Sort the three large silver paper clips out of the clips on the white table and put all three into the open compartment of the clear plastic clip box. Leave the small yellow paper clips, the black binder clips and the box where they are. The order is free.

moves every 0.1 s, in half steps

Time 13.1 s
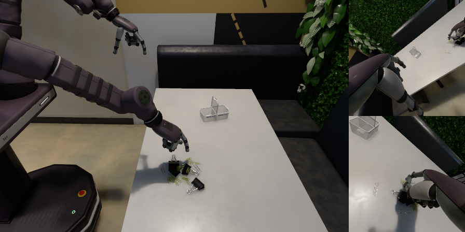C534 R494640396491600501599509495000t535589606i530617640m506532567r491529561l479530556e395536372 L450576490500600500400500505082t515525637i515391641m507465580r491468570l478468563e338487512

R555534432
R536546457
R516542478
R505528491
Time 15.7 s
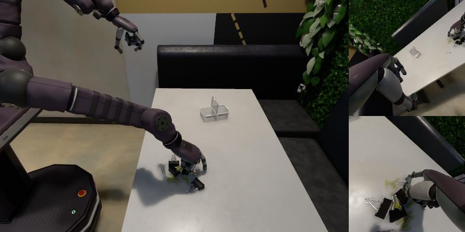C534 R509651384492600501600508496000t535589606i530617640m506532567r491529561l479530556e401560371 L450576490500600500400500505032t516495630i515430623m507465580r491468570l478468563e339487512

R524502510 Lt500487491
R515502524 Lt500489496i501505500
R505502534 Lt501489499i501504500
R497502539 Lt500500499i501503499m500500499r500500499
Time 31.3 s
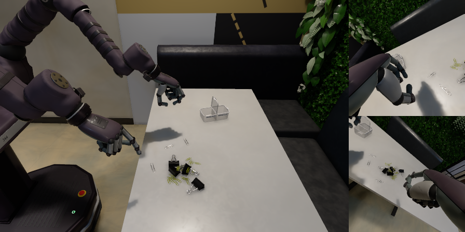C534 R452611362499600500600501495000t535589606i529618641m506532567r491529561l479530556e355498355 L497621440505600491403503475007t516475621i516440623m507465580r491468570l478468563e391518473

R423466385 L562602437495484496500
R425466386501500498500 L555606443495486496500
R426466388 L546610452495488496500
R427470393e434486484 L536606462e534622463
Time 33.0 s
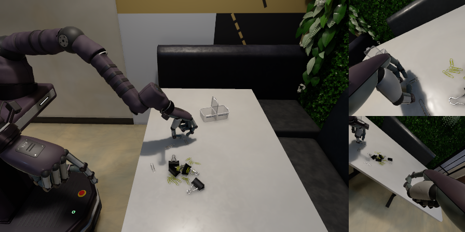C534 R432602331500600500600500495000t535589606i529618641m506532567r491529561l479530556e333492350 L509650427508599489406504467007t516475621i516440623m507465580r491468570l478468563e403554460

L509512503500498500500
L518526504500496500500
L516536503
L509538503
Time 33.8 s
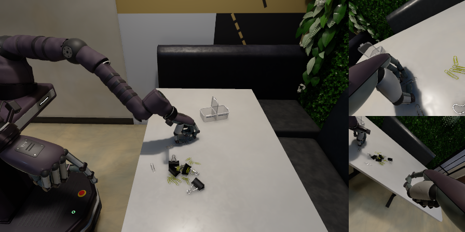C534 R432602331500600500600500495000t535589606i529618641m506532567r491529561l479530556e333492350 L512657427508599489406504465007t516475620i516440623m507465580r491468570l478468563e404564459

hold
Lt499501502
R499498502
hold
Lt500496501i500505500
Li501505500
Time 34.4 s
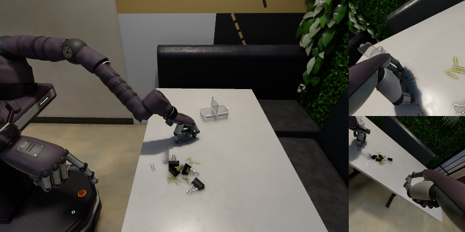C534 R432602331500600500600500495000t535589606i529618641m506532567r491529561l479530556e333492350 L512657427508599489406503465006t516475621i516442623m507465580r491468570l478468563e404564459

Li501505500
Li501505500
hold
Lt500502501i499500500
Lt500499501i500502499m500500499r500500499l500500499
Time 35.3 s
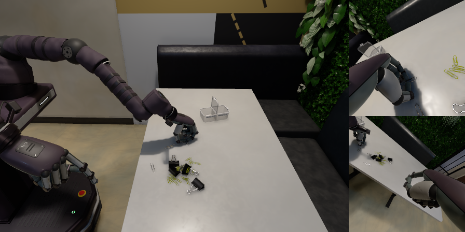C534 R432602331500600500600500495000t535589606i529618641m506532567r491529561l479530556e333492350 L512657427508599489406503465000t516470620i517450621m507465576r491468566l478468560e404564459

L497484503i500502500m500500496l500499497
L497474503t500498500m500500496r500499497l500499497
L497466501m500500496r500499497l500499497
L497462501t500499502i499497502m499500504r500501507l500501506
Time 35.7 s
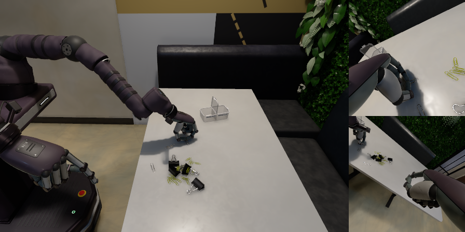C534 R432602331500600500600500495000t535589606i529618641m506532567r491529561l479530556e333492350 L512654427508599489406504465000t517468620i518452621m507465570r491466562l478467556e404561459

L497464501r500501507l500501506
L499470502r500501507l500501506
Lm500500503r500500503
Lm500500503
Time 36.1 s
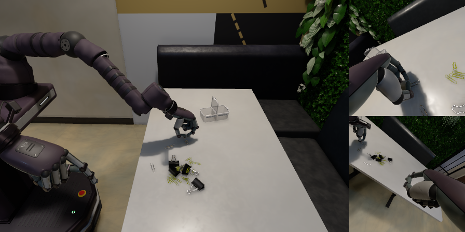C534 R432602331500600500600500495000t535589606i529618641m506532567r491529561l479530556e333492350 L512650427508599489406504465000t517467622i517448623m506466575r491468569l478468562e403558460

hold
L497498503500502500500t499507500i499493500m500500503
L491500508500508500500t499509501i499492500m500499502
L483502511500512500500t499507500m500499502
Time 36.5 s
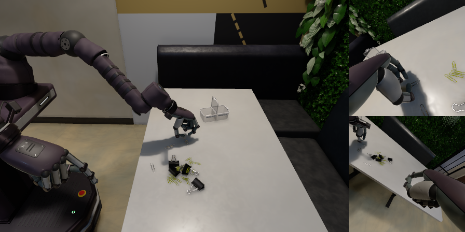C534 R432602331500600500600500495000t535589606i529618641m506532567r491529561l479530556e333492350 L512650427508599489406504467003t516473622i516443623m507466579r491468570l478468562e403557460

L485502512
L489500507498506499500
hold
hold
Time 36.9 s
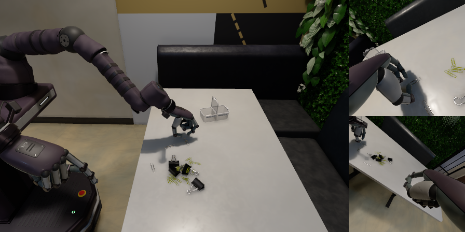C534 R432602331500600500600500495000t535589606i529618641m506532567r491529561l479530556e333492350 L511650428507599489404504471007t515475622i516440623m507465579r491468570l478468562e403554461

hold
L498502499
L506514496500498500500
L513528492
L513536494500496500500
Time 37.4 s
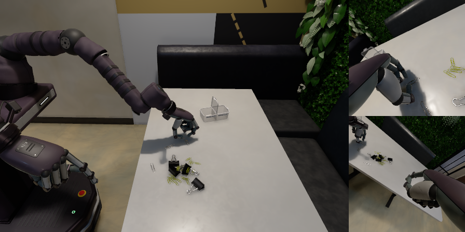C534 R432602331500600500600500495000t535589606i529618641m506532567r491529561l479530556e333492350 L512652427507599488405503470007t515475622i516440623m507465579r491468570l478468562e404557460

L507538498
L502532501
L499526502
L499518504t501500500
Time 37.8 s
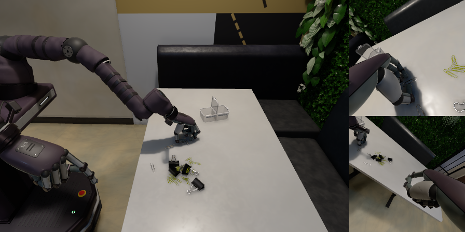C534 R432602331500600500600500495000t535589606i529618641m506532567r491529561l479530556e333492350 L513657427507599489405504469007t515475621i516440623m507465579r491468570l478468562e404564459

hold
Lt501501501
hold
hold
Lt501496502i501505500
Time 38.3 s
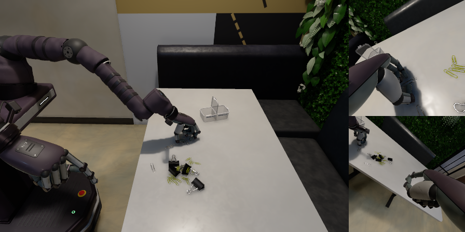C534 R432602331500600500600500495000t535589606i529618641m506532567r491529561l479530556e333492350 L513657427508599488405504469007t516475620i516441623m507465579r491468570l478468562e404565459

hold
Lt501496501
Li500505500
hold
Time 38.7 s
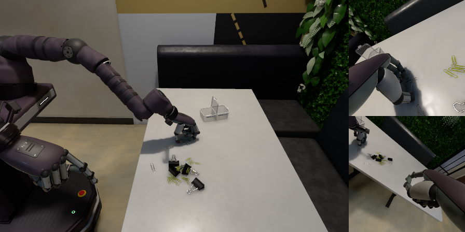C534 R432602331500600500600500495000t535589606i529618641m506532567r491529561l479530556e333492350 L513657427507599488405504469003t516473620i517445623m507465579r491468570l478468562e404565459

Lt500502501i499500500
L495514502t500499501i500502499m500500499r500500499l500500499
Lt500496500i501504498m500500496r500500496l500500497
L495510502i501505498
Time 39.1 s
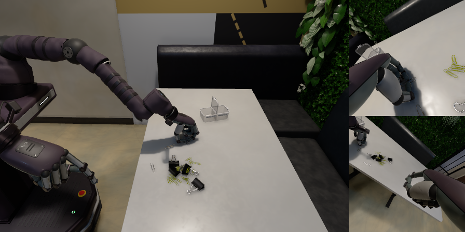C534 R432602331500600500600500495000t535589606i529618641m506532567r491529561l479530556e333492350 L513657427508599488405504469000t517470620i517448622m507465577r491468568l478468560e404565459

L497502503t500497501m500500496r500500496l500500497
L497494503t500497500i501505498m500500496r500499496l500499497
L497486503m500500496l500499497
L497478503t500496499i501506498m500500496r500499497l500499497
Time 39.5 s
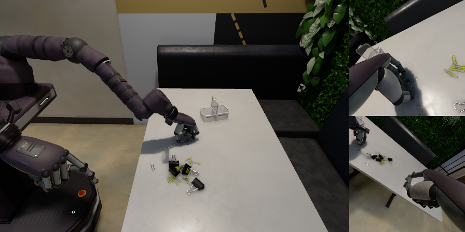C534 R432602331500600500600500495000t535589606i529618641m506532567r491529561l479530556e333492350 L513657427507599489405503469000t517470621i518449622m507465572r491467563l478467557e404564459

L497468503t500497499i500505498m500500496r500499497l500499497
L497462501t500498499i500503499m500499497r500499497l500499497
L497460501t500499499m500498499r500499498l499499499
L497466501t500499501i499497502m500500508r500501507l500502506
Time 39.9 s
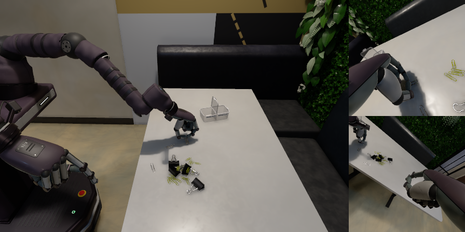C534 R432602331500600500600500495000t535589606i529618641m506532567r491529561l479530556e333492350 L513651427508599489405504469000t517468620i518452621m507464569r491466560l477466554e404559460

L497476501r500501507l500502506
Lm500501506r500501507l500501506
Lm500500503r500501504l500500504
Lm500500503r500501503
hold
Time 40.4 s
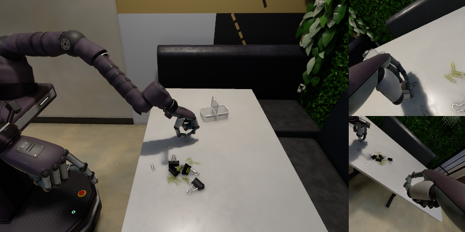C534 R432602331500600500600500495000t535589606i529618641m506532567r491529561l479530556e333492350 L513649427507599489405504469000t517467622i517448623m507466578r491468570l478468563e403557460

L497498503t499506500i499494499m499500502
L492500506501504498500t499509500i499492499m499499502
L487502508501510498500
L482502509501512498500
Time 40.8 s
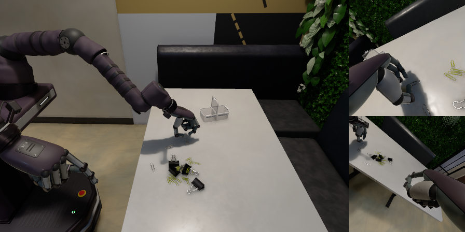C534 R432602331500600500600500495000t535589606i529618641m506532567r491529561l479530556e333492350 L512649428508599489404504472007t516476621i516441623m506465580r491468570l478468563e403555460

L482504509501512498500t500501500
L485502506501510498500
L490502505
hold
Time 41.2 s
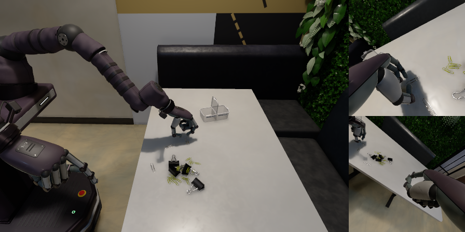C534 R432602331500600500600500495000t535589606i529618641m506532567r491529561l479530556e333492350 L510650428508599489403505477008t516476621i516440623m506465580r491468570l478468563e402552460

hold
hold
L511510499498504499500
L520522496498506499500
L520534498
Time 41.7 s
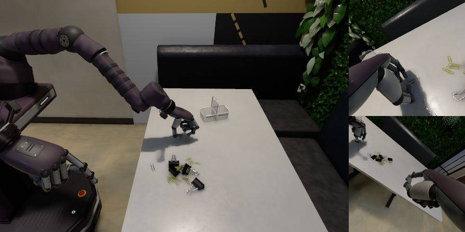C534 R432602331500600500600500495000t535589606i529618641m506532567r491529561l479530556e333492350 L511651428508599488402505479008t516476621i516440623m506465580r491468570l478468563e403554461

L513538500500504500500
L504534501
L500528500
hold
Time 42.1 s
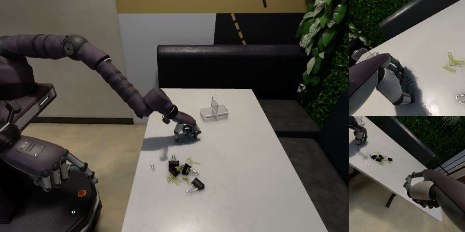C534 R432602331500600500600500495000t535589606i529618641m506532567r491529561l479530556e333492350 L513657428508599488402505481008t516476621i516440623m506465580r491468570l478468563e404562461

L497514503
hold
Lt500500502
hold
Lt500501502
Lt501496501i501505500
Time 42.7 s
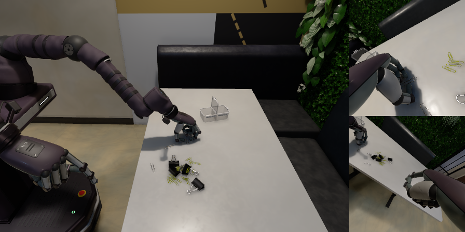C534 R432602331500600500600500495000t535589606i529618641m506532567r491529561l479530556e333492350 L513657427507599488402505481007t516475621i516440623m506465580r491468570l478468563e404562461

hold
hold
Li500505500
hold
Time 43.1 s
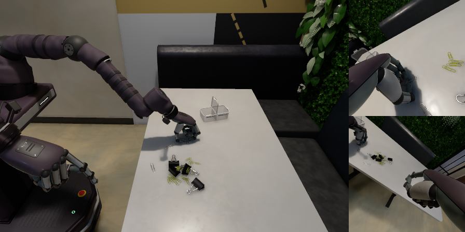C534 R432602331500600500600500495000t535589606i529618641m506532567r491529561l479530556e333492350 L513657427507599488402505481003t516473620i517445623m506465580r491468570l478468563e404562461

Lt500502502i500501500
Lt500499501i500503499m500500498r500500499l500500499
Lt500498500m500500496r500500496l500500497
L497508503
L497500503t500498501i501503499m500500496r500500496l500500497
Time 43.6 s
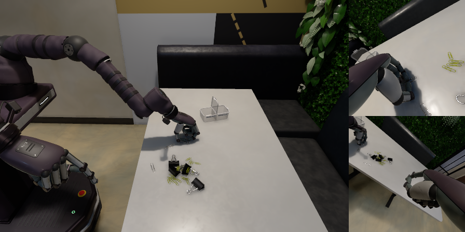C534 R432602331500600500600500495000t535589606i529618641m506532567r491529561l479530556e333492350 L513657428508599488402505481000t517470620i517449622m506465576r491468567l478468560e404562461

L497492503m500500496r500499496l500499497
L497484503m500500496l500499497
L497476503t500498500i500504499m500499497r500499497l500499497
L497468501i500503499r500499498l500499498
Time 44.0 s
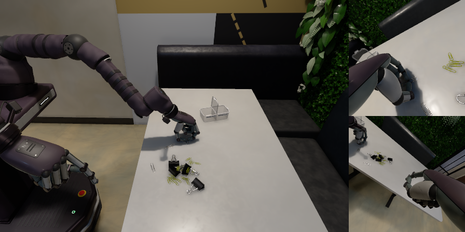C534 R432602331500600500600500495000t535589606i529618641m506532567r491529561l479530556e333492350 L513656428507599488402505480000t517470622i518449623m507465572r491467563l478467557e404560461

L497462501r500499499
L497462501m500500501r500500501
L497466501l500500501e501482515
Le502492511
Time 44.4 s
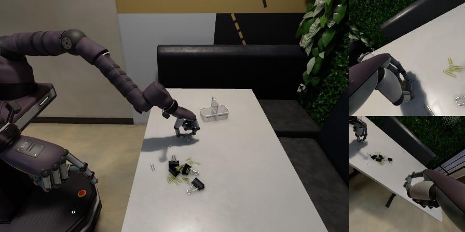C534 R432602331500600500600500495000t535589606i529618641m506532567r491529561l479530556e333492350 L513650428508599488402505481000t517470622i517449623m507464571r491466563l478466556e404556462

hold
hold
hold
L503476516494496498500
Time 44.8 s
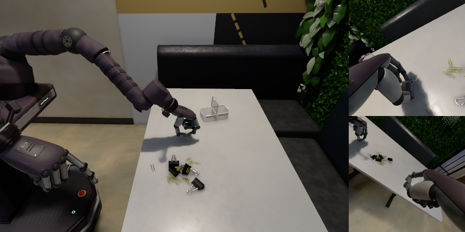C534 R432602331500600500600500495000t535589606i529618641m506532567r491529561l479530556e333492350 L513649428508599488402505480000t517470622i517449623m507464572r491466563l478466557e404555463

L509456530491490495500
L515442543484480490500
L517444550481472487500
L519452555478466484500
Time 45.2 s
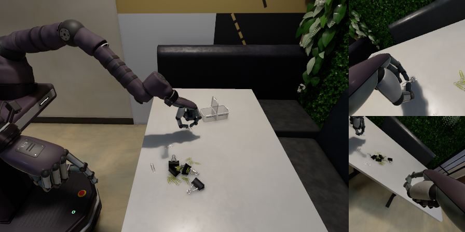C534 R432602331500600500600500495000t535589606i529618641m506532567r491529561l479530556e333492350 L516641433513598482405508471000t517470622i517449623m507464572r491466563l478466557e403548465

L520458560476464483500
L521466562474464483500e487476481
L522472567474464483500e496484501
L523480569474464485500e505490535
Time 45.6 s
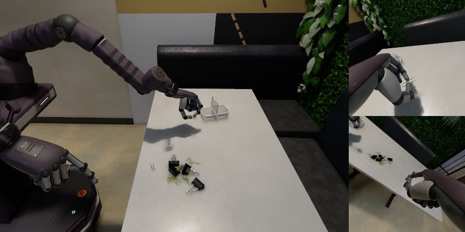C534 R432602331500600500600500495000t535589606i529618641m506532567r491529561l479530556e333492350 L521635443529592473415512449000t517470622i517449623m507464572r491466563l478466557e401543462

L523486569474464485500e515498567
L525492570474464483500e520508585
L525494570474464483500e519516587
L525496568472464482500e518526589
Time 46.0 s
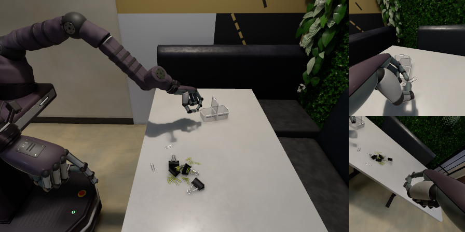C534 R432602331500600500600500495000t535589606i529618641m506532567r491529561l479530556e333492350 L525634453541585468426510433000t517470622i517449623m507464572r491466563l478466557e403543474

L527496568472464482500e517538592
L527502570474464483500e517554599
L529506571476466483500e515572600
L529508569481474487500e510572582
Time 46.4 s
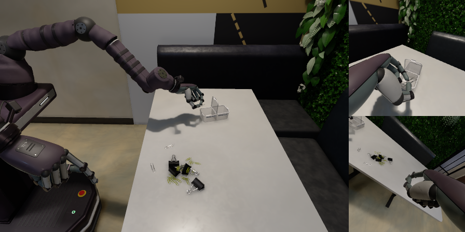C534 R432602331500600500600500495000t535589606i529618641m506532567r491529561l479530556e333492350 L531634463555576466442506419000t517470622i517449623m507464572r491466563l478466557e406551489

L527508564488484492500e507566561
L519506544494492494500e504550539
L508504526e500530523
Le500518513
